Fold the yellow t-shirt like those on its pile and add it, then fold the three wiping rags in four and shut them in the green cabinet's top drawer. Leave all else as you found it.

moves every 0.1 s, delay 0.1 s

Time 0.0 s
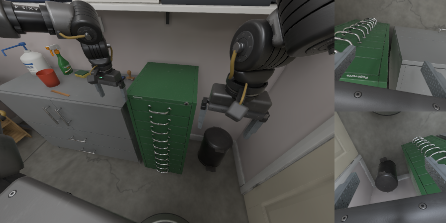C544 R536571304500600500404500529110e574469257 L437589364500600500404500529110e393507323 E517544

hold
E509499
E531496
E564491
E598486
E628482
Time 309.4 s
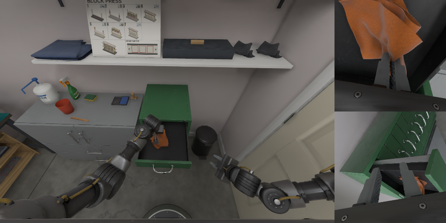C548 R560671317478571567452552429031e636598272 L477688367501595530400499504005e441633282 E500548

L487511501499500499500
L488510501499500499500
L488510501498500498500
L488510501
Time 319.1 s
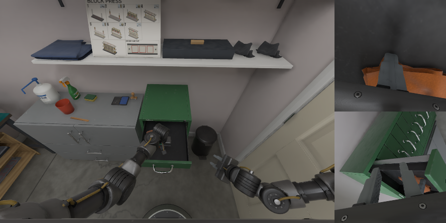C548 R560671317478571567452552429031e637598272 L489702347500600504400500504000e452634278 E500548

Re499499503 L499490500e496500502
L499490500
L499490499
L499487497504500500500
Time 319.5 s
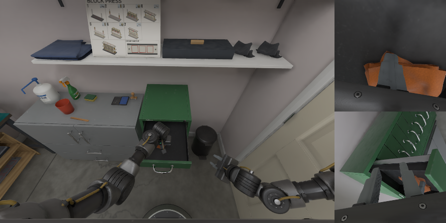C548 R560671317478571567452552429031e636598273 L489698347500600504400500504000e451634278 E500548

L497483494508500500500
L496481492511500500500
L495480491512500500500
L496480491512500500500
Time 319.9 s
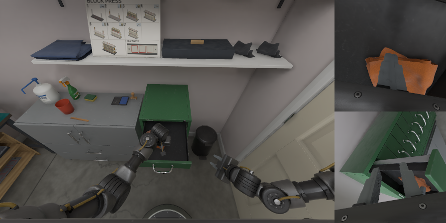C548 R560671317478571567452552429031e636598273 L488691345500599516400499504000e445638271 E500548

L496481492512500500500
L496481492512500500500
L496481492511500500500
L497487494508500500500
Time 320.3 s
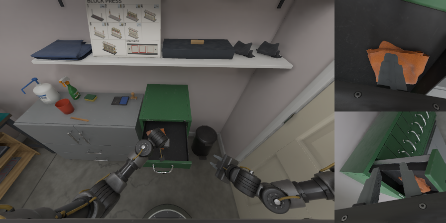C548 R560671317478571567452552429031e636598273 L486683341500595531400499504000e435641267 E500548

hold
hold
hold
L501500500
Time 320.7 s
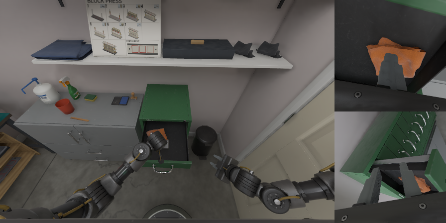C548 R560671317478571567452552429031e636598273 L486682341500594535400499503000e432641267 E500548

L499502504500499499540
L495506514502496498540
L492510523503494497540
L490512527504493497540
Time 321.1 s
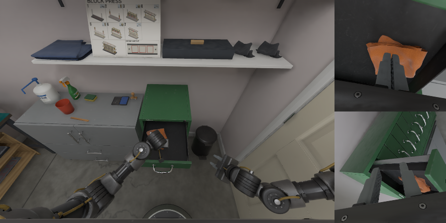C548 R560671317478571567452552429031e636598273 L485683344500593536400500500009e432640268 E500548

L491512527504493497539
L491511526504493497500
L491511526504493497500
L491511527505492496500
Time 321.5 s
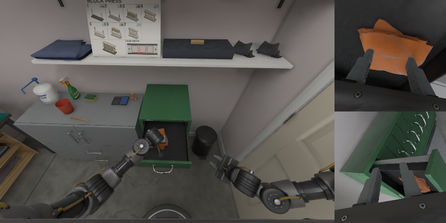C548 R560671317478571567452552429031e636598273 L482688354500592540400504491055e431639272 E500548

L493511523504494497500
L496510517503497498500
L498510511502499500500
L500510509502500500500
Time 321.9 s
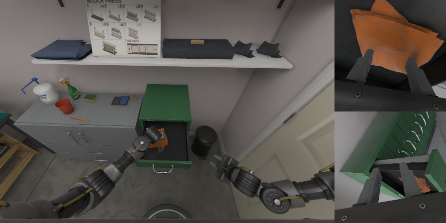C548 R560671317478571567452552429031e636598273 L480692362501590544401508485055e431637276 E500548

L500510509502500500500
L500510509502500500500
L500510507502500500500
L500508505
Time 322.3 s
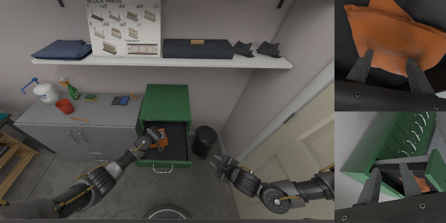C548 R560671317478571567452552429031e636598273 L479696365500589547401508485055e432636278 E500548

L500506502
L500505501
L500505500
L500505501
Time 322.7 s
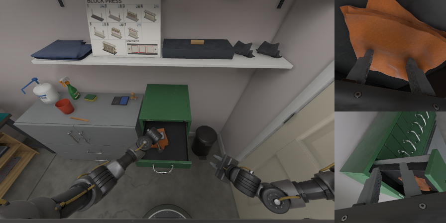C548 R560671317478571567452552429031e636598273 L480699366500588547401508485055e433635279 E500548

L500504504500501500500
L499502509501502501500
L498500514502504502500
L498500516502505503500
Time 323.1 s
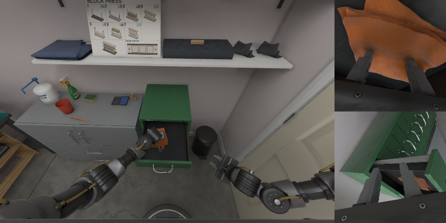C548 R560671317478571567452552429031e636598273 L479700369500588548401507488055e434634282 E500548

L498500517502505503500
L499500517502505503500
L499500516502504503500
L499499516503505502500
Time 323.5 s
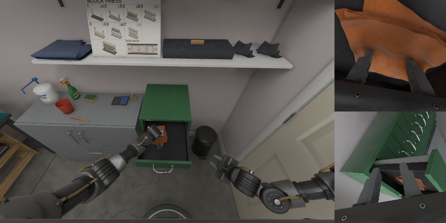C548 R560671317478571567452552429031e636598273 L479700375500586550400504494055e435632285 E500548

L499500516503505502500
L498500517502505502500
L499500517502504503500
L499499517502504503500
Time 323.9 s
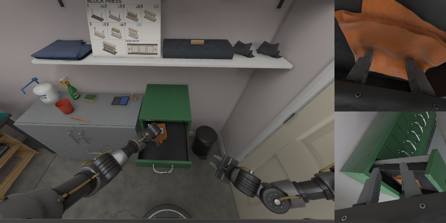C548 R560671317478571567452552429031e636598273 L478700382501585553400501500055e438628291 E500548

L500496512502504502500
L500490504e493497504
L499486497e487502499
L499483495
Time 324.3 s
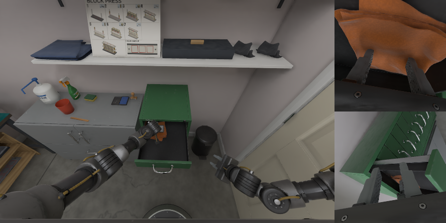C548 R560671317478571567452552429031e636598273 L478698384501584554400499504055e438626293 E500548

L497482490
L496478482500499500500
L493475475
L493473472
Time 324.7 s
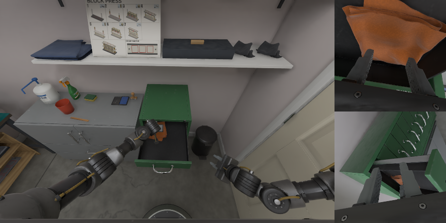C548 R560671317478571567452552429031e636598273 L477689378501584555400499503055e429630288 E500548

L492473472500499499500
L492474472
L493474473
L493474473500499500500
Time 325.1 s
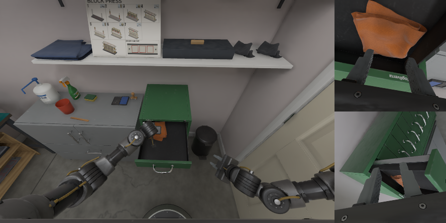C548 R560671317478571567452552429031e636598273 L474680369501584555400500502055e423633282 E500548

L493474473
L492474472
L493479477500499500500
L496488487
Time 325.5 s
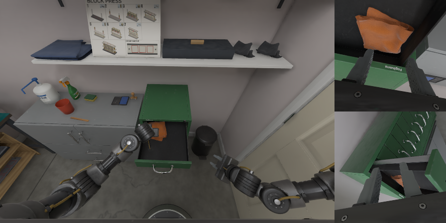C548 R560671317478571567452552429031e636598273 L472670359501584555400500501055e418636275 E500548

hold
hold
hold
hold
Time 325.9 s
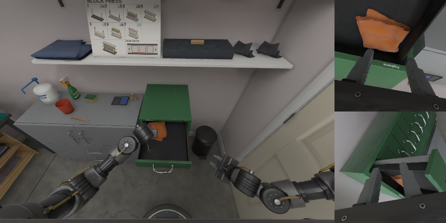C548 R560671317478571567452552429031e636598273 L471668357500584555400500501055e417637273 E500548

hold
L488500488500500500481
L477501476
L467503467499500501500
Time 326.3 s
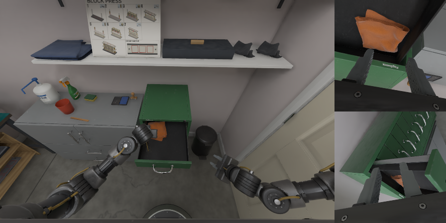C548 R560671316478571567452552429031e636598273 L469668355500584555400500501054e416637272 E500548

L467502466500500502500
L466502466500500502500
L467503467500500502500
L468503467499500502500
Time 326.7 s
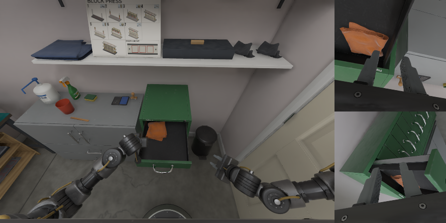C548 R560671317478571567452552429031e636598273 L457669342499584555400498501036e405639260 E500548

L468502467
L467502466500500502500
L466503467500500502500
L467503467
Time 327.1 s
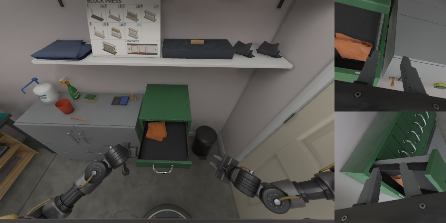C548 R560671317478571567452552429031e636598273 L445670330497584554400496501036e394637247 E500548

L470502470499500501500
L480501479
hold
L498500499
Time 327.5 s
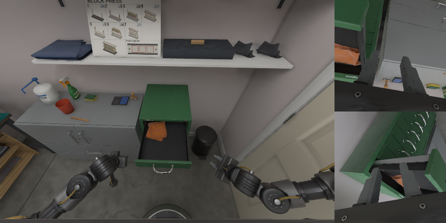C548 R560671317478571567452552429031e637598273 L435671320496584554400495501036e385633234 E500548

hold
hold
B497500500
B488500500
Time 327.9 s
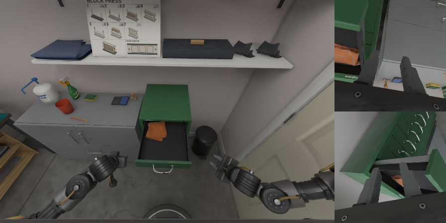C548 R560671316478571567452552429031e636598273 L435671320496584554400494501036e384633234 E500548

B475500500
B462500500
B451500500
B441500500
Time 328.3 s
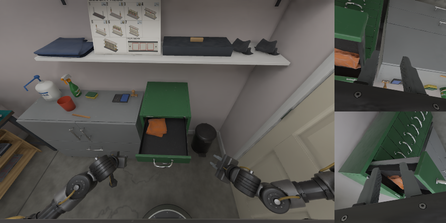C548 R560671316478571567452552429031e636598272 L435671319496584553400494501036e384633233 E500548

B435500501
B434500501
B433500501
B436500500
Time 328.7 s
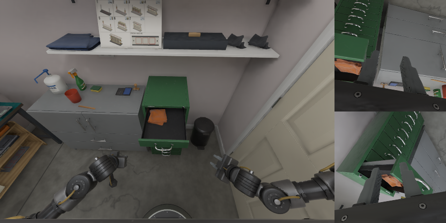C548 R560671317478571567452552429031e636598273 L435671320496584554400494501036e384633234 E500548

B442500500
B452500500
B462500500
B475500500
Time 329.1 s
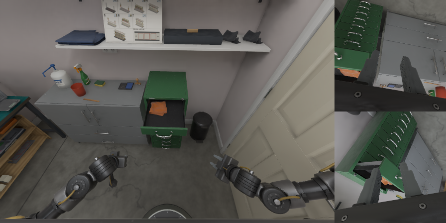C548 R560671317478571567452552429031e636598277 L435670320496584554400494501036e384633238 E500548

B488500500
B497500502
B501500505
B501500509
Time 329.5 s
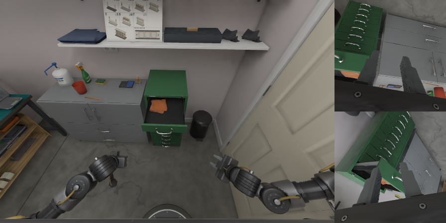C548 R560671316478571567452552429031e636598273 L435671320496584554400494501036e384633234 E500548

B500500513
B500500517
B500500521
B500500525
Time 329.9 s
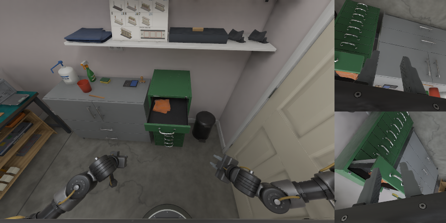C548 R560671317478571567452552429031e637598272 L435671320496584554400494501036e384633235 E500548

B500500528
R499500501 B500500532
B500500536
B500500539
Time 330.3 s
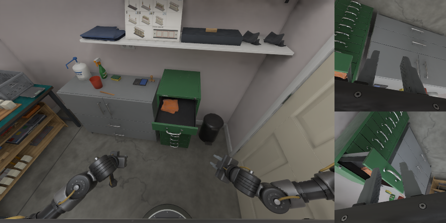C548 R560671317478571567452552429031e637598271 L435671320496584554400494501036e384633235 E500548

L499500499 B500500543
B500500546
B500500550
B500500553
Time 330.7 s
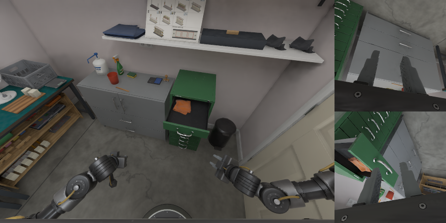C548 R560671317478571567452552429031e637598271 L435671319496584554400494501036e384633236 E500548

B500500557
B500500559
B500500562
B500500566
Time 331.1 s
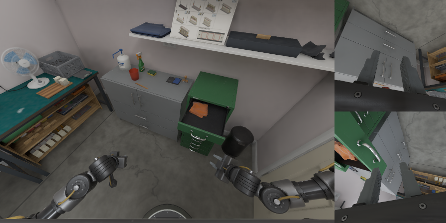C548 R560671317478571567452552429031e637598270 L435671320496584554400494501036e384633236 E500548

B500500569
R499500500 B500500570
B500500573
L499499499 B500500575
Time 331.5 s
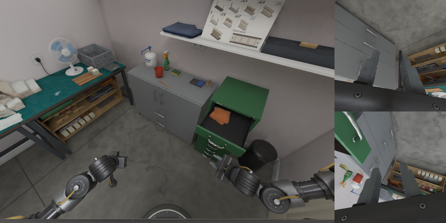C548 R560671317478571567452552429031e636598273 L435671320496584554400494501036e384633234 E500548

B500500579
B500500581
R500500500500499500500 B500500583
B500500584
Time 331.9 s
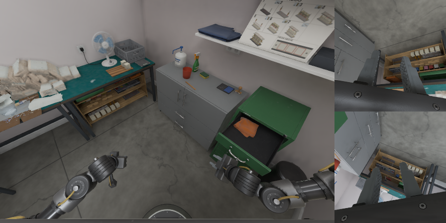C548 R559671317478571567453552429031e636598273 L435671319496584554400494501036e385633233 E500548

B500500586
L500500500 B500500588
B500500589
B500500590
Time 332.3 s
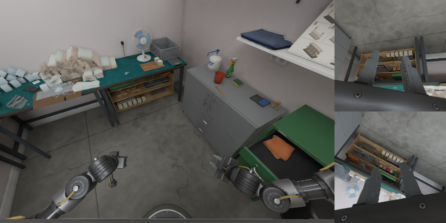C548 R560671317477571567453552429031e636598273 L435671319496584554400494501036e385633233 E500548

B500500591
B500500592
B500500593
R499499500 B500500593
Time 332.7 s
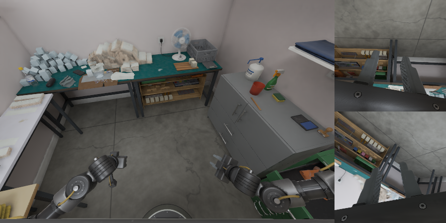C548 R560671317477571567453552429031e636598273 L435671319496584554400494501036e385633233 E500548

B500500595
B500500594
B500500595
B500500594
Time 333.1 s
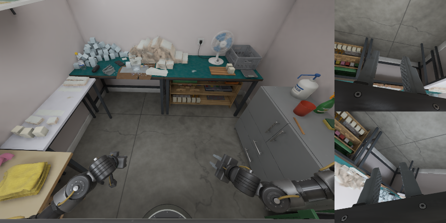C548 R559671317477571567453552429031e636598274 L435671319496584554400494501036e385633233 E500548

B500500594
B500500593
B500500593
B500500593
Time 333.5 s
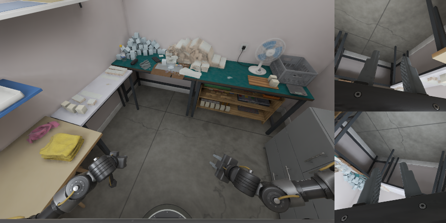C548 R559671317477571567453552429031e638598269 L435671319496584554400494501036e385633237 E500548

B500500591
B500500591
B500500589
B500500587
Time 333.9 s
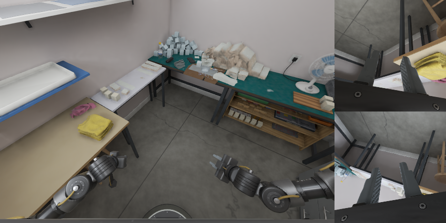C548 R559671317477571567453552429031e638598269 L435671319496584554400494501036e385633236 E500548

B500500587
B500500585
B500500582
B500500581
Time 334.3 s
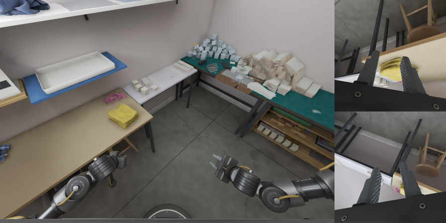C548 R559671317477571567453552429031e636598274 L435671319496584554400494501036e385633233 E500548

B500500580
B500500577
B500500574
R501500499 L500500500 B500500571
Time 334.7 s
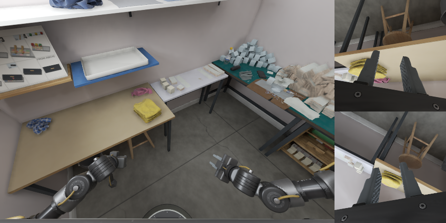C548 R559671317477571567453552429031e636598274 L435671319496584554400494501036e385633233 E500548

B500500569
B500500565
B500500562
B500500560
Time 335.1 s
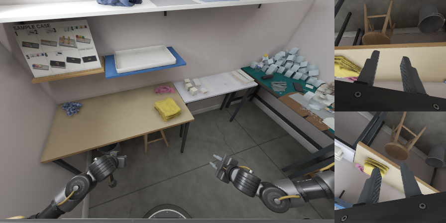C548 R560671317477571567453552429031e638598270 L435671319496584554400494501036e385633235 E500548

B500500558
B500500554
B500500550
B500500547
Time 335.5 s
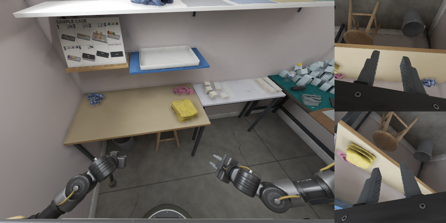C548 R560671317477571567453552429031e637598271 L435671319496584554400494501036e385633235 E500548

B500500544
L501500500 B500500540
B500500536
B500500533
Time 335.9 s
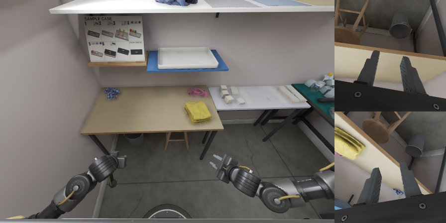C548 R560671317477571567453552429031e637598272 L435671319496584554400494501036e385633235 E500548

L500500500 B500500529
B500500526
R501500499 B500500521
R501500499500501500500 B500500517
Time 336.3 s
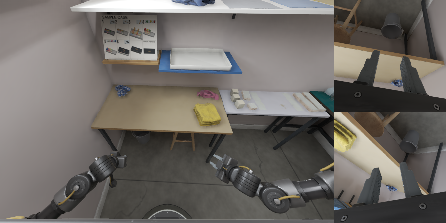C548 R560671317477571567453552429031e637598272 L435671320496584554400494501036e384633235 E500548

L501500501 B500500514
B500500510
B500500506
B501500502
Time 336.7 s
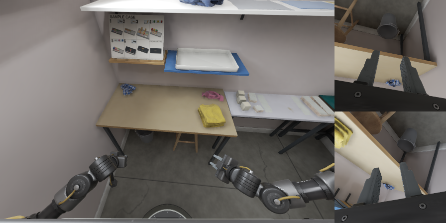C548 R560671317478571567452552429031e636598273 L435671320496584554400494501036e385633234 E500548

B507500500
B516500500
B527500500
B537500500
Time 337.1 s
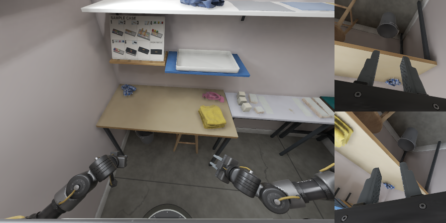C548 R560671317478571567452552429031e636598275 L435670321496584554400494501036e384633236 E500548

B546500499
L500501502 B554500499
B561500500
B566500500
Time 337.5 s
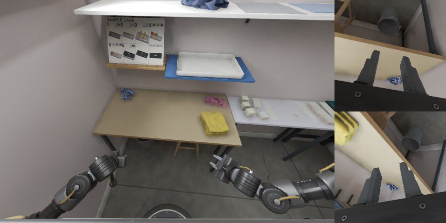C548 R560671317478571567452552429031e636598270 L435671320496584554400494501036e384633231 E500548

B570500500
B573500500
B574500500
B572500500
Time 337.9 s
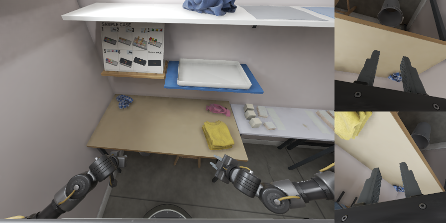C548 R560671317478571567452552429031e636598269 L435671320496584554400494501036e384633230 E500548

B569500500
B566500501
B559500501
B553500500
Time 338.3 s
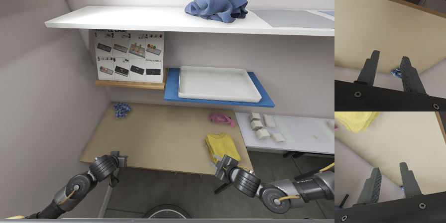C548 R560671316478571567452552429031e636598273 L435671319496584553400494501036e384633233 E500548

B544500500
B535500500
B525500500
B515500500
